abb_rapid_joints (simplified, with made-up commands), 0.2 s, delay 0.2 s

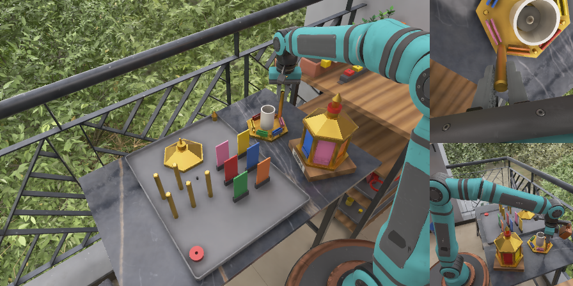R joints 6 8 103 0 69 24, 712 -68 841, 0 0 -100, 50 86 0, 15. Camera 5 480 1479, 67 -24 -71, -40 -91 -8
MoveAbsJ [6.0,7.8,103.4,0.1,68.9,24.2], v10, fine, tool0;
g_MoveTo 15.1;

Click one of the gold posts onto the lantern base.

MoveAbsJ [5.9,8.7,105.3,0.0,66.1,24.3], v40, fine, tool0;
g_MoveTo 0.4;
